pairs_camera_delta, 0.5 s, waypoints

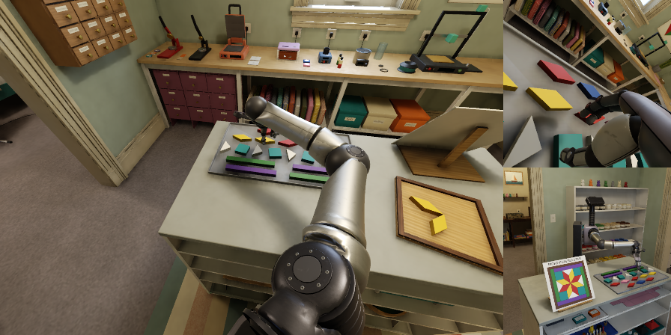R 67 -114 758, 0 69 73, 64 -56 53, 45, tips 13 10 105, 19 68 106, 5 68 106, -8 33 55. Base. Head -50 47. Camera 555, 0 -68 -73

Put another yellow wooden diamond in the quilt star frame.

position x=-107 y=-46 z=+61 rotation rx=+0.6 ry=-28.6 rz=-30.3 grip=+1 thumb thumb_x=+0 thumb_y=-1 thumb_z=+0 index index_x=+0 index_y=+0 index_z=+0 middle middle_x=+0 middle_y=+0 middle_z=+0 ring ring_x=+0 ring_y=+1 ring_z=+0 | base forward=+0 left=+0 turn_left=+0.0 | head pan=+0.3 tilt=+0.0
